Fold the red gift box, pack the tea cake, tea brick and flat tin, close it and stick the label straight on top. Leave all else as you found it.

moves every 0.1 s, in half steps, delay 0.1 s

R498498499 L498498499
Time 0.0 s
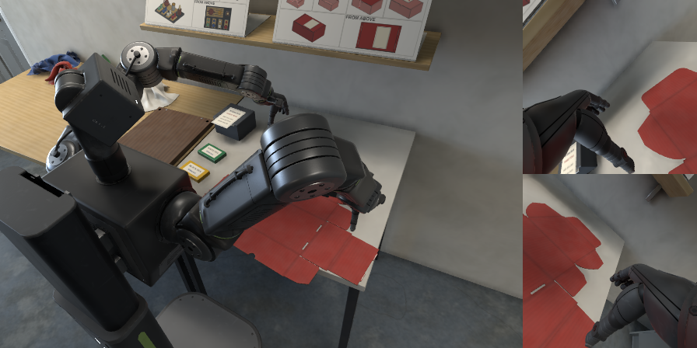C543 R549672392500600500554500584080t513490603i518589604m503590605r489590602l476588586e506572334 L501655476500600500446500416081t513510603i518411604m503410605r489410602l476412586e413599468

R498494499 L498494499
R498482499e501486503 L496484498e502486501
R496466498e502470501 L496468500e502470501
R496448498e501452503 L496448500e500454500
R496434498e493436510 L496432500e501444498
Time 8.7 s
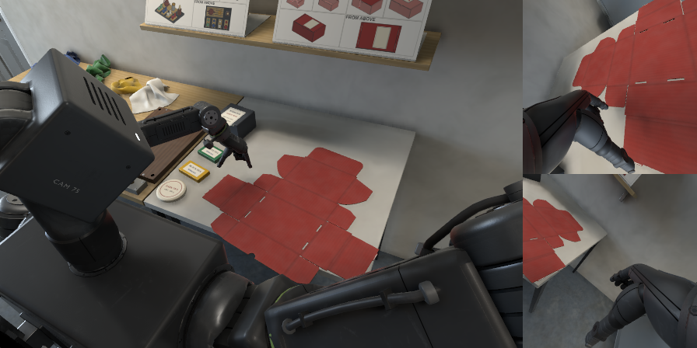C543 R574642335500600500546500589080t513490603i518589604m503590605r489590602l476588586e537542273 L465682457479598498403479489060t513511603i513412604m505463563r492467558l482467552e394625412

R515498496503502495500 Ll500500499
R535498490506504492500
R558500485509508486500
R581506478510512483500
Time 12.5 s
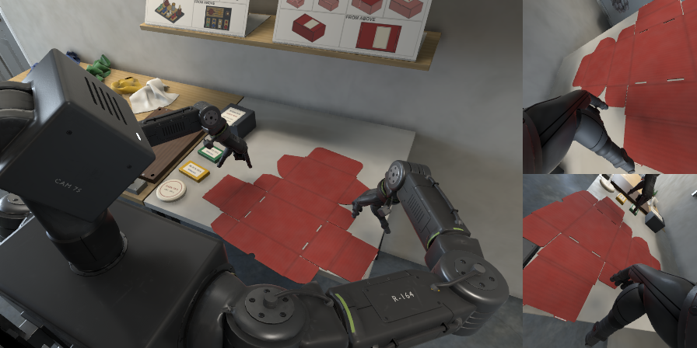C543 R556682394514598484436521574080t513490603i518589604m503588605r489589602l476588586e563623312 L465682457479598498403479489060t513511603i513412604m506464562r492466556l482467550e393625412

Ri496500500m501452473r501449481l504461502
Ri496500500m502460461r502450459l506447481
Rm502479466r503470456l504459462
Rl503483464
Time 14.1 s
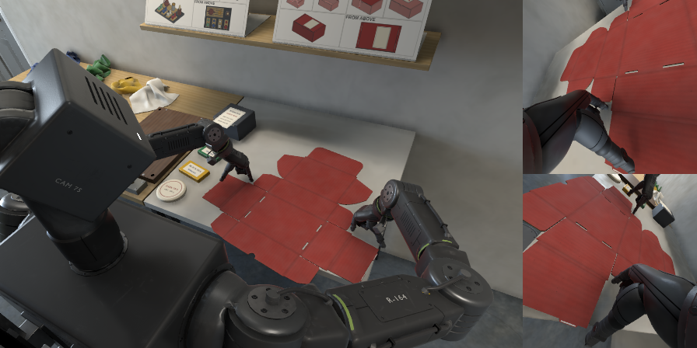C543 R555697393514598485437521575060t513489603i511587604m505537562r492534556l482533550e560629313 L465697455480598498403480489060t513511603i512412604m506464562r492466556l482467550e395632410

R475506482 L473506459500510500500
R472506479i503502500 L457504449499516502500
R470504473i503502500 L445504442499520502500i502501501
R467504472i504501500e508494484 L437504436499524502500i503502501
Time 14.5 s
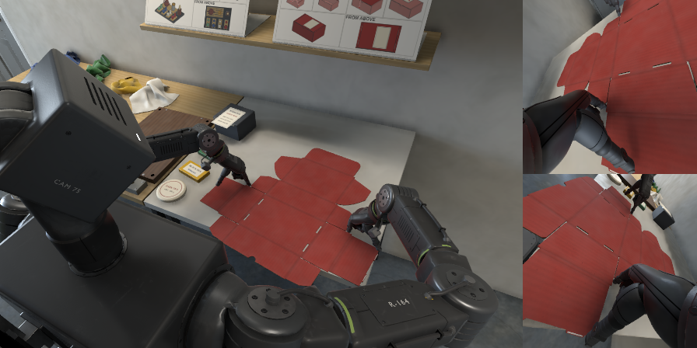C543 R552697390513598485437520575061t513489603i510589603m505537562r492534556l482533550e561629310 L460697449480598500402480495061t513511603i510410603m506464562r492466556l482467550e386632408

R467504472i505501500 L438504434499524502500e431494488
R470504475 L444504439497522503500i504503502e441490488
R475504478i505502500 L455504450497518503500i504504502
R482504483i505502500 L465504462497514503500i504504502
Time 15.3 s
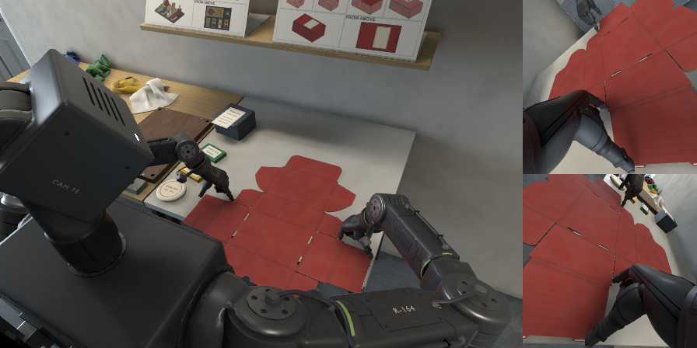C543 R546697386513598485437519575061t513489603i513589604m505537562r492534556l482533550e563628306 L449697437481598503402481509061t513511603i512411604m506464562r492466556l482467550e373630405

hold
hold
R497484497 L495484496
R490466498i504501500 L499466497499502502500t500497501i502505502
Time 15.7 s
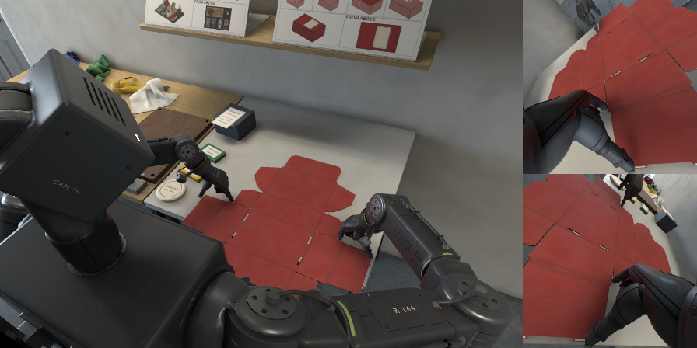C543 R546697386512598485437519575061t513489603i514589604m505537562r492534556l482533550e563628305 L449697437481598502402480510060t513511603i514412604m506464562r492466556l482467550e372630405

R464464506501494503500 L516468503496512494500t500492501i500508500
R432474515506490505500i499500500 L538482509494522484500t500490498i497511492
R405492520509486509500i497499500 L554500512493530477500t500489493i498511489
R392502523510484511500i496499500 L561512515492534474500t500488487i499510487
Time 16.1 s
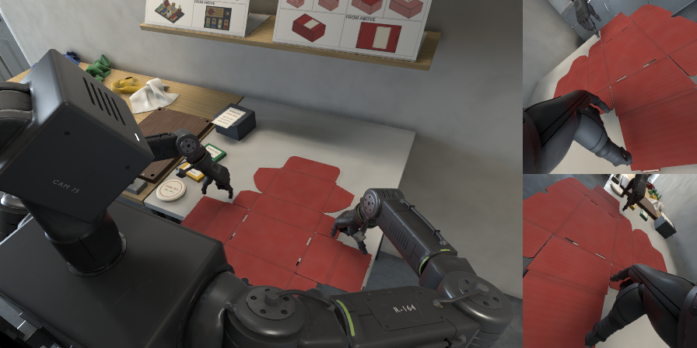C543 R540693387512598487435518574061t513489603i516590604m505537562r492534556l482533550e563627306 L452693437484599501403484516045t513501604i513424602m506464562r492466556l482467550e373630406

R390506524510484511500 L563514516493534472500t500490488i500503494
R388506523512484512500 L561516515493536472500t499496493i500503496
R386506522512484512500e478526538 L562516513491536472500t500497497
R385506524512484512500e476524542 L560514512493534472500t500499501i500503498r500500499l500500499
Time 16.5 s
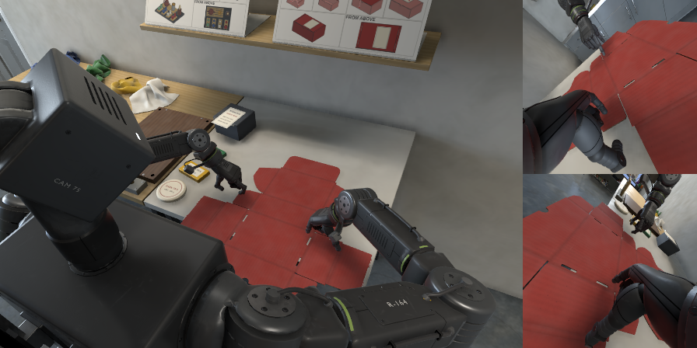C543 R523694391507599493428510568061t513489603i513589604m505537562r492534556l482533550e561630310 L462695440499600499406499535031t513491591i513431592m506464562r492466556l482467550e383634407

R385506524511484514500 L545512507495524478500t500499500i500501500
R392506523512486512500 Lt500499500i500502500
R420504516508490510500 Lt500496499i500504499m500500498r500500499l500500499
L501498498501502498500t500501500i500501500m499500500r500500501l500500501
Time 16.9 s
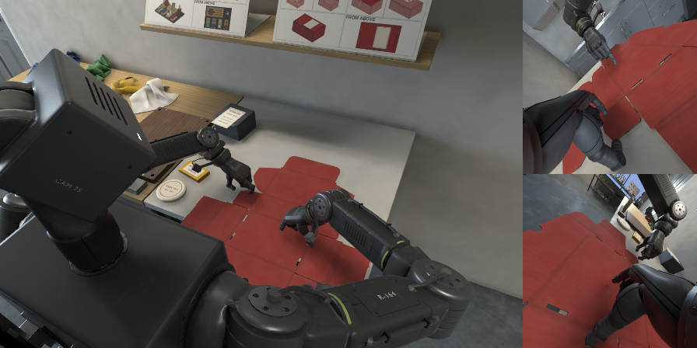C543 R505695395500600499422501562061t513489603i513589604m505537562r492534556l482533550e556635317 L469697442509599495412511546027t513489591i513434591m506464562r492466555l482467549e395638407

R479500502 Lt500500499i500498500r500500501l500500501
R492500498502498501500 Lm500500501
hold
hold
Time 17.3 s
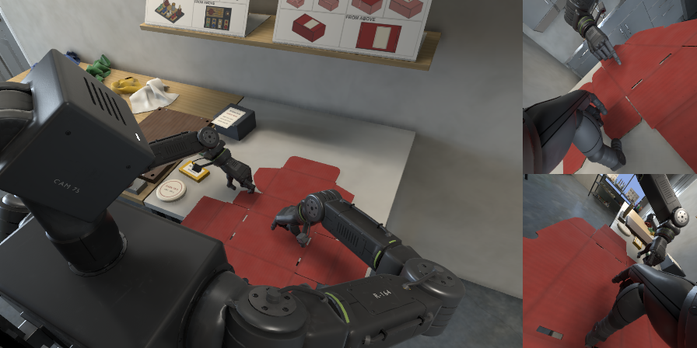C543 R502695395499600500421499561061t513489603i513589604m505537562r492534556l482533550e555636318 L469697442509599495412511547028t513489591i513432591m505464562r492466556l482467550e395638407

R495512496 L500516491
R494526495 L500530485
R494538493 L509530480
R495540496 L517518482
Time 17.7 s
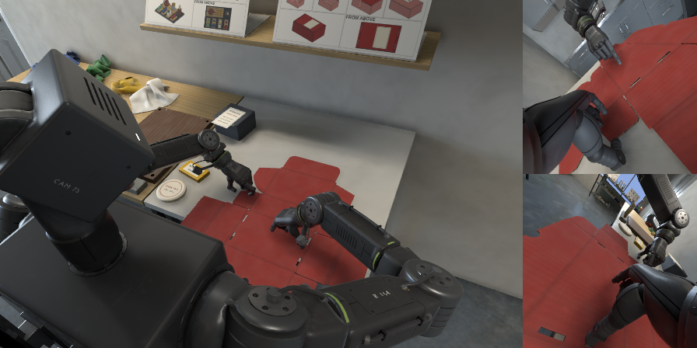C543 R501698395499600500421499561061t513489603i513589604m505537562r492534556l482533550e554638318 L470701440509599495412511546028t513489590i513432591m505464562r492466556l482467550e396639406

R497530497 L517506486
L513500491
Rt501503501i501500500
Rt502504501 L506496496t501499500
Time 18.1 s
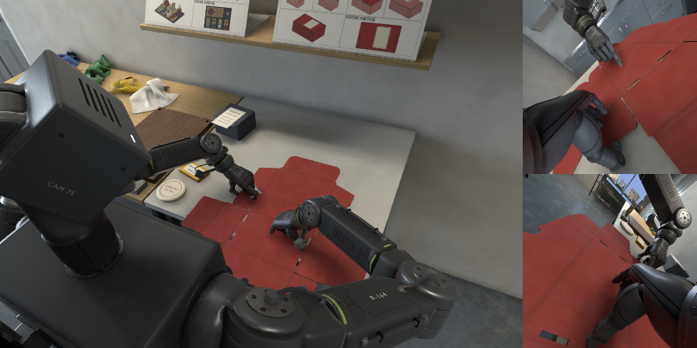C543 R501699395499600501421499561063t511487602i511589604m505537562r492534556l482533550e554638318 L471701439509599495412510546030t512490591i513432591m505464562r492466556l482467550e397640406

Rt502505502i502500500 L505488498
Rt502506502 L506480496500498500500
L509466495t501497499
R503524495t502507503 L514456493e488478512
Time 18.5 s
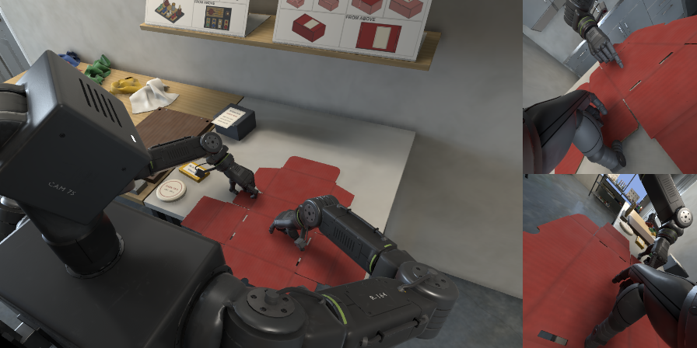C543 R501699395499600501421499561064t512486602i512589603m505537562r492534556l482533550e554638318 L472699439509599496412510546030t513491591i513432591m505464562r492466556l482467550e396639406

Rt502508503i502500501 L523448489
L532446484t501496498
Rt502508503 L541448477
Rt503509503 L551456471t501495498
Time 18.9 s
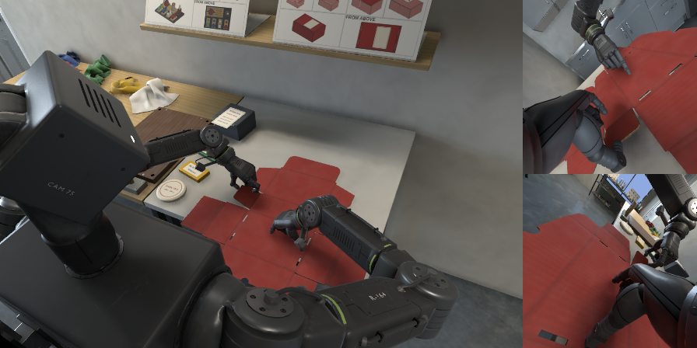C543 R501699395500600501421499561063t512487602i512589604m505537562r492534556l482533550e554638318 L474691437509600496411510546030t513491591i513432591m505464562r492466556l482467550e395635408

L557466467
Rt503510503 L563478463
L565494464
Rt503511503i502499500 L566508462
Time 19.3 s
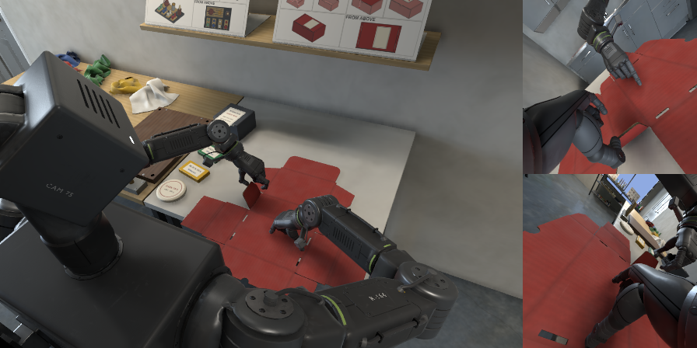C543 R501699395500600501421499561063t512487602i513589604m505537562r492534556l482533550e554638318 L482685433509600496412510546025t513486589i513432591m505464562r492466556l482467550e397634409

L564526466t501501500
L562544467
Rt503511504 L556556469
L550560472t500505501
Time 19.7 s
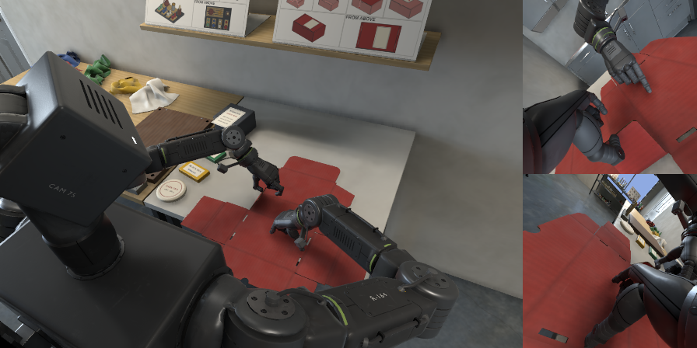C543 R501699395500600501421500561063t513488603i513590604m505537562r492534556l482533550e554638319 L493690428509600495412510546025t514486589i513432591m505464562r492466556l482467550e407637407

Rt502512504 L542556475t500504501
Ri501498501 L531554481t500504501
Rt502512504 L520542490
Rt502512504
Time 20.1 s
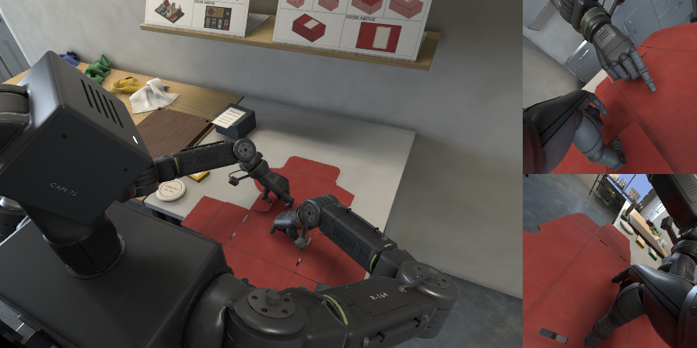C543 R501699395500600501421499561062t513488603i513590603m505537562r492534556l482533550e554638319 L498698425509599495412510546029t513490591i513432591m505464562r492466556l482467550e413641404

Lt500501500
Lt499500500
Rt503513503
Rt503513504
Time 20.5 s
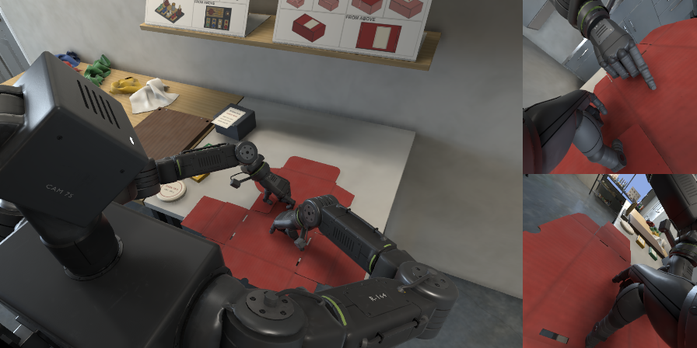C543 R501699395500600501421500561062t512488603i513590603m505537562r492534556l482533550e554638319 L498698425509600496412510546030t513491591i513432591m505464562r492466556l482467550e414640404

Ri502496502 L500508500t499499500
L488486508e482488511
Rt504514504 L471458515
L458432525t499499499
Ri501495502 L448416527
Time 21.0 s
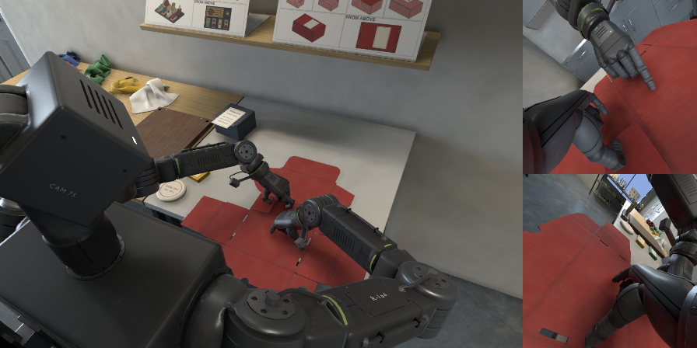C543 R501699395500600501421500561062t513489603i514591603m505537562r492534556l482533550e554638319 L497696426509600496412510546029t513490591i513432591m505464562r492466556l482467550e410638406

L442414531t500499500
Ri500494502 L436420530
Rt502514503 L414436520495500496500
Ri500494502 L392458501493500492500
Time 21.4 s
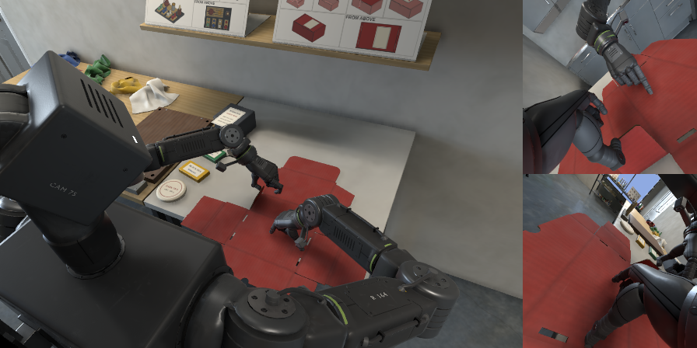C543 R501699395500600501421500561062t513489603i513590603m505537562r492534556l482533550e554638319 L488683430510599496412510546028t512488591i513432591m505464562r492466556l482467550e399633409

L381486472492500488500e364500486
L382506446491500485500
Ri500493502 L389524425491498485500
Rt502516504 L398532411489498486500
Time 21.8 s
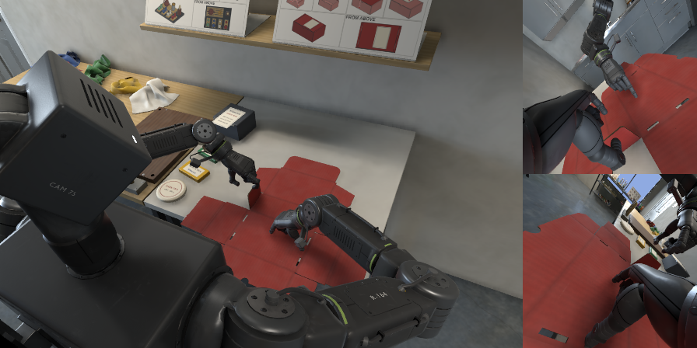C543 R501699395500600501421500561062t513488603i513590603m505537562r492534556l482533550e554638319 L470680426516598493412517545028t513488591i513432591m505464562r492466556l482467550e378634406

L402538407489498486500
L404538403489500486500
L406540402490500484500
Ri501492503 L410546404490498484500e402484440
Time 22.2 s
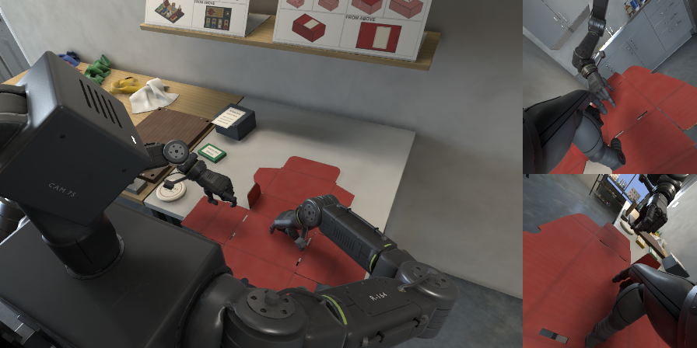C543 R501699395500600501421499561062t512488603i512590603m505537562r492534556l482533550e554638319 L456685412524596489414526543028t513488591i513432591m505464562r492466556l482467550e359635396

Rt503517504 L422566416490498484500
L443586432491498487500
L488586444493498490500
L530568454
